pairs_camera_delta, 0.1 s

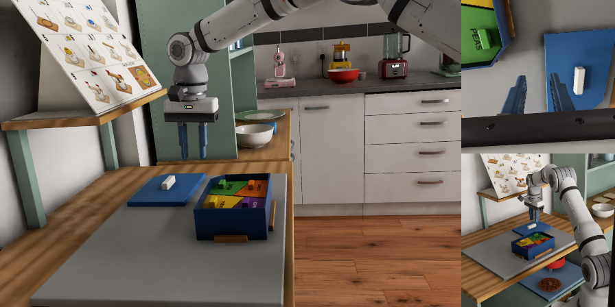R -83 -3 911, 2 96 28, -99 -2 16, 30. Camera 366, -8 -96 -27

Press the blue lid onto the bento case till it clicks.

position x=-35 y=+4 z=+41 rotation rx=+0.3 ry=-0.3 rz=+2.8
